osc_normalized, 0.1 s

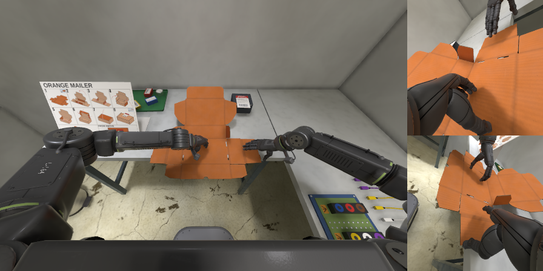R 444 -271 890, -7 -12 -99, 54 83 -14, 81, tips 20 23 103, 22 121 81, 4 129 85, -15 122 82, -33 103 71. L 486 13 877, 0 1 -100, -75 66 1, 65, tips 12 1 104, 17 -76 106, 3 -79 105, -11 -76 102, -23 -77 91. Base. Head 0 52. Camera 129 -2 1450, 62 0 -78, 0 -100 0

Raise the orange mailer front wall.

[-0.138, 0.010, -0.011, 0.024, -0.009, -0.030, -1.00, 0.000, 0.000, 0.000, 0.000, 0.000, 0.000, 0.000, 0.000, 0.000, 0.000, 0.000, 0.000, 0.000, 0.000, 0.000, 0.012, 0.003, -0.001, 0.004, 0.000, -0.136, -0.50, 0.000, 0.000, 0.000, 0.000, 0.000, 0.000, 0.000, 0.000, 0.000, 0.000, 0.000, 0.000, 0.000, 0.000, 0.000, 0.000, 0.000, 0.000, 0.000, 0.000]
